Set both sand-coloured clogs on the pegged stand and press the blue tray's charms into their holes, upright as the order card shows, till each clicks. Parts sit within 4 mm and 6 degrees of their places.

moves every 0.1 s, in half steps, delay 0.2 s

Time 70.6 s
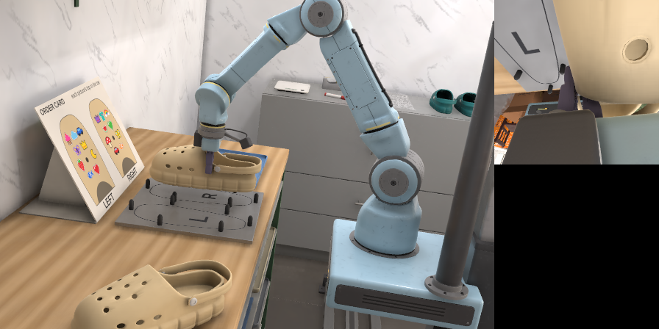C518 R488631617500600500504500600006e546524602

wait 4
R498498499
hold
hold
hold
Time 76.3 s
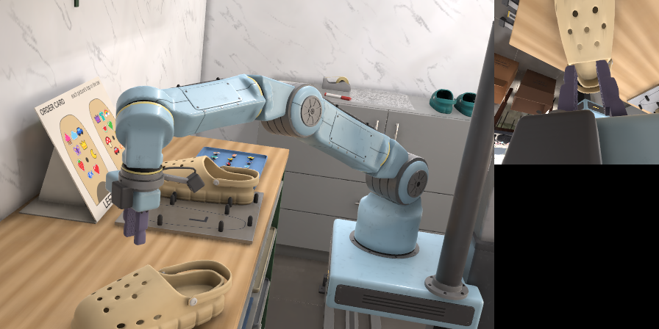C518 R468611470500600500435499576022e528563526

R539534510
R555546513
R563558513e518448532
R564560514498500499500e514460527
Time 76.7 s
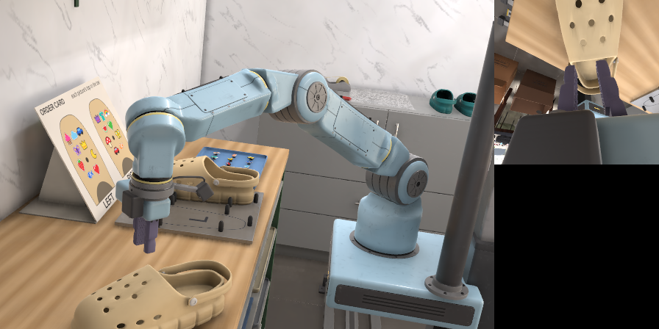C518 R473615471500600500435500576022e530557529

R554554512
R539544510
R518526504
hold
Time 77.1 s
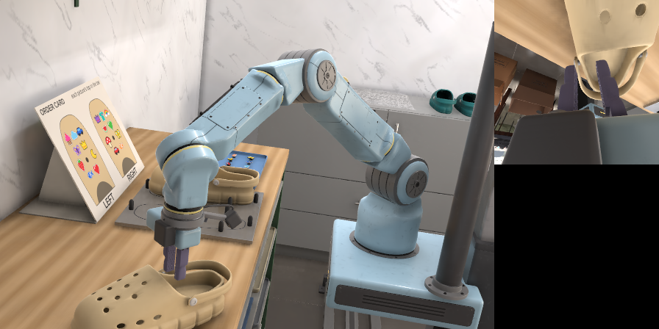C518 R487629474500600499435501576022e533548534

R500500500
hold
R500504500
R498520499
R498538499
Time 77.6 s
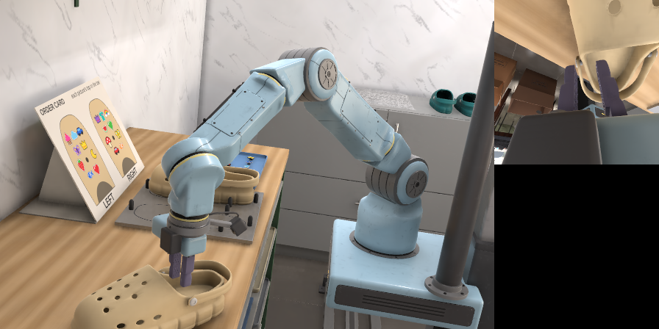C518 R488630474500600499435501576022e534547534

R498550499500498500500
R497552501
R498544503
R499528506
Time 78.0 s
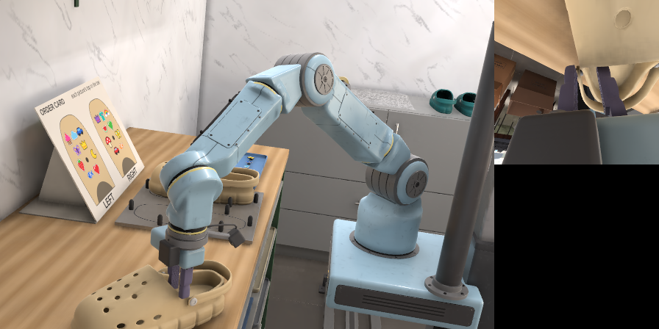C518 R488637474500600500434500576022e532550533

R501512505
hold
hold
R500500500500500500478
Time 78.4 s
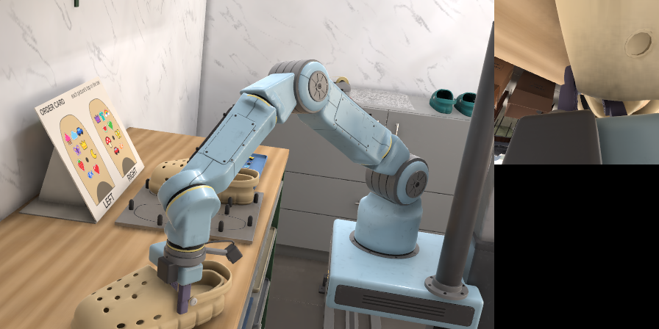C518 R487644475500600500434501575022e530553532

hold
hold
hold
hold
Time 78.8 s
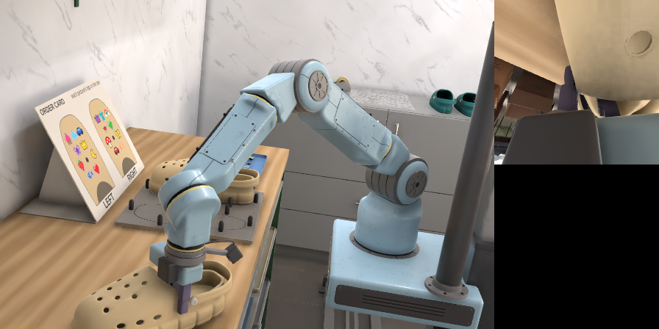C518 R488644475500600499434501575012e530553532

hold
hold
R500490500
R500476500
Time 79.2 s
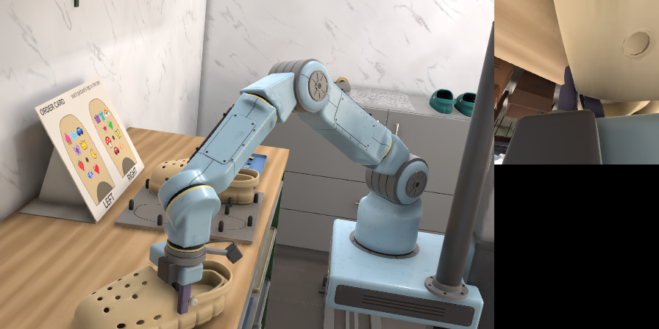C518 R488644475500600499434501575007e530553532

R500456500
R500444500
R500442500
R500452500502500501500
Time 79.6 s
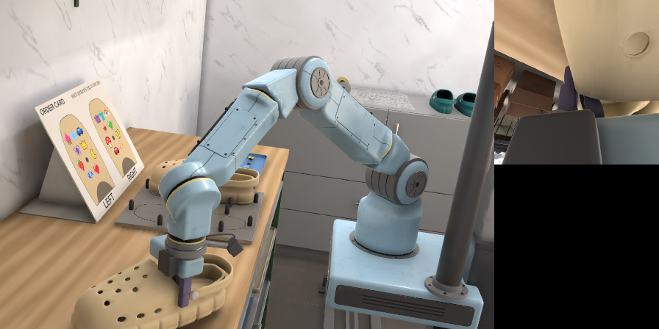C518 R488640475501600499434501575007e531551533

R500470500
R500488500
hold
hold
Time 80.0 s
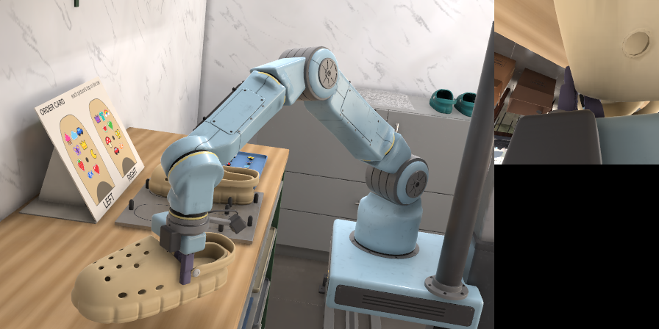C518 R488630475500600500434500576007e534547535

R498498518
R498496538499502502500
R497490566499508502500
R498488588500512500500
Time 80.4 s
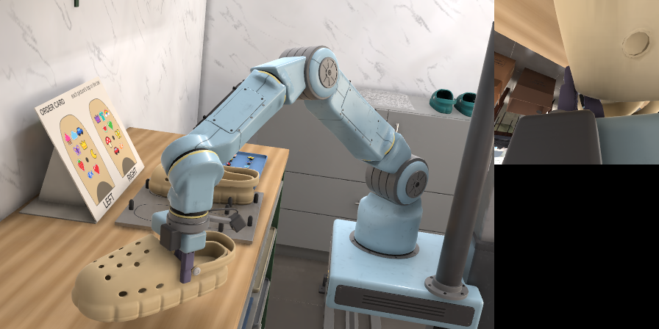C518 R488629476500600500434500575007e534546535

R498490599500518500500
R496490603502522501500
R496490603502524501500
R496492603501524498500
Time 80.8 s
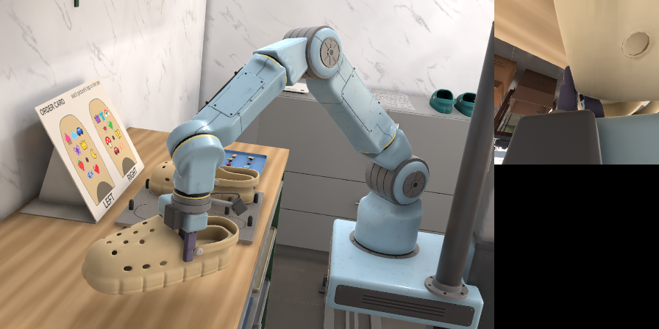C518 R487628494500600499441501581007e536537547

R497494604501524498500
R496494603500524500500
R497494601502524501500
R496498603502524501500
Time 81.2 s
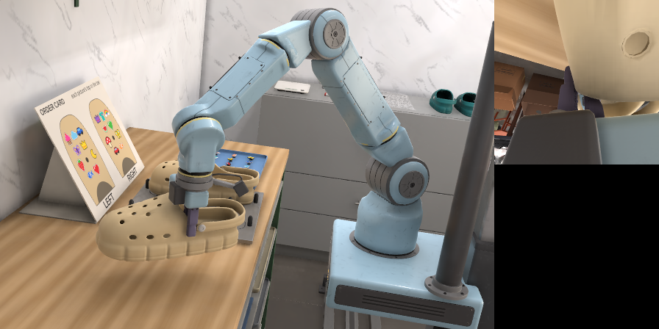C518 R486626516500600500457500590007e540530559

R497500604500524500500
R497502604500524500500
R496504603502524501500
R496508603502526501500
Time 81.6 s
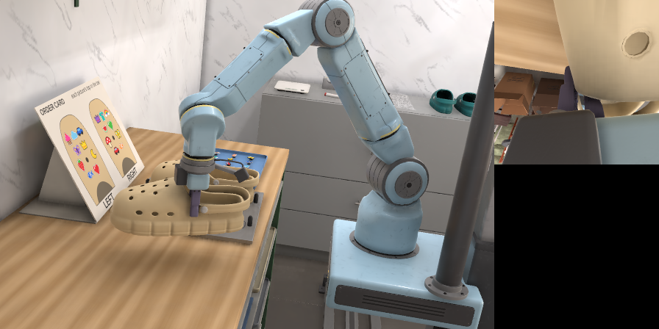C518 R486626538500600499474501597007e543525569

R496512603500524500500
R497514601500524500500
R496514598502520501500
R496514587503514499500
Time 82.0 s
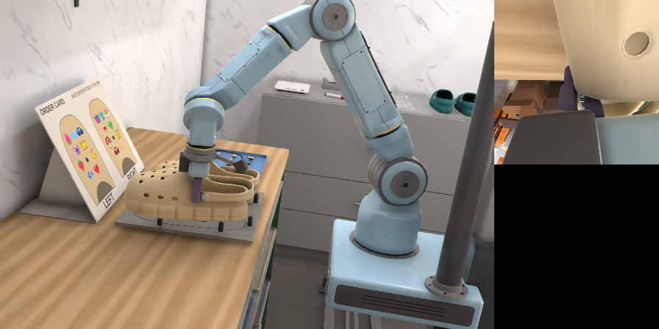C518 R485628561500600499493501600007e545523578

R498516564
R498516541500502500500
R500510519
hold
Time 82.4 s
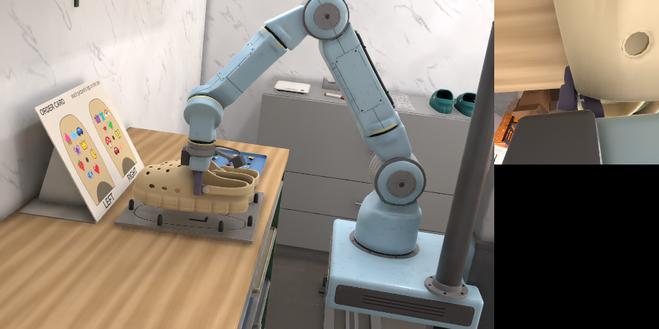C518 R485631579500600500504500600007e543523585

hold
hold
R499506495
R499512490500498500500
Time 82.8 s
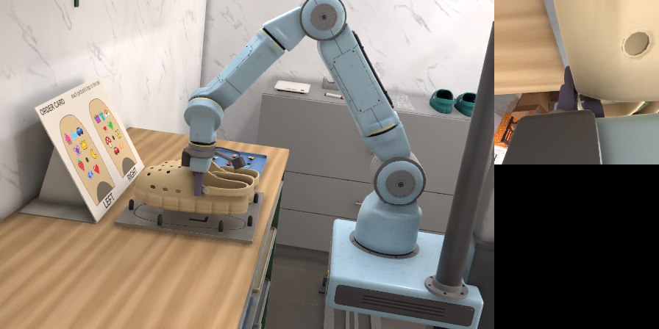C518 R485633581500600499504501600007e543524586

R500520493
R501524498
R500526500
R500524500
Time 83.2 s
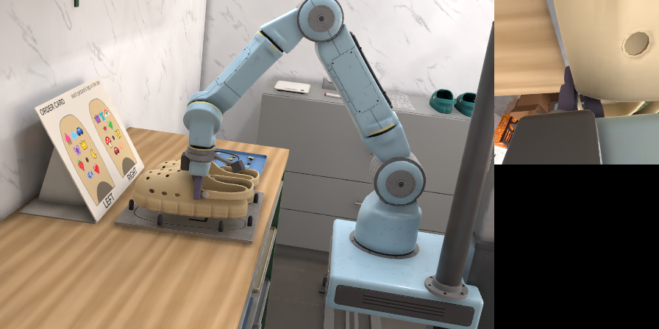C518 R484635580500600499503501600007e541525586

R500520500
R497518501
hold
hold
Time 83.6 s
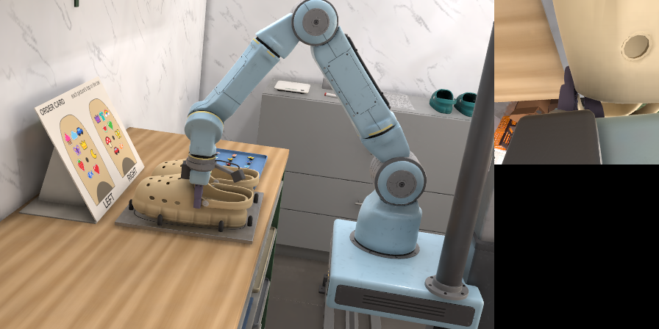C518 R485640580499600500503500600007e538527585

R496512502
hold
R496510502
R496494502
R496476502
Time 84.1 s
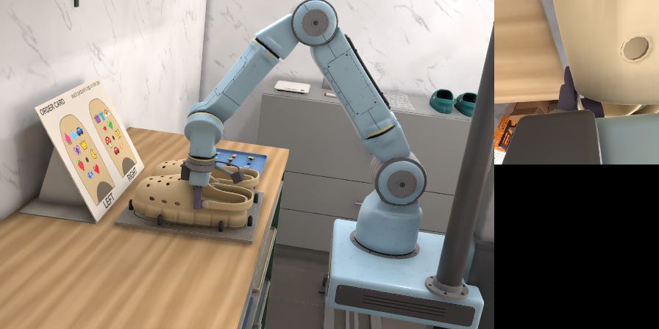C518 R485640580499600501503499600007e538527585

R496458502
R499454502
R502472501
R500490500
